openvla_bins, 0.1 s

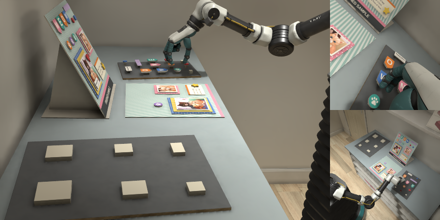R 51 -194 1601, -4 92 40, -98 5 -20, 38, tips 15 20 125, 24 73 126, 6 73 125, -10 40 66, -21 39 60. Base. Camera 506, 4 -92 -39

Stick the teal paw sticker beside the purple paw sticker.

128 134 130 127 128 128 89 128 131 128 128 126 128 128 127 128 128 128 128 128 128 128 128 128 128
